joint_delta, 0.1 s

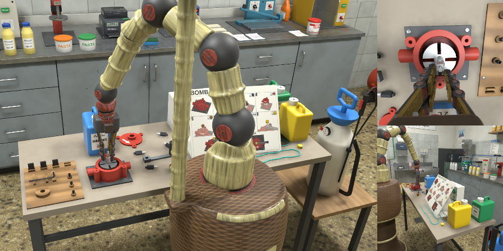R joints -37 19 39 93 2 27 -148, 452 325 74, 1 3 -100, -5 100 3, 17. Torso joints 295. Base. Camera -930 528 1012, 81 -32 -50, -33 -94 6

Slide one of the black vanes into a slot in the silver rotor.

R500494490497498520517502 B500500500
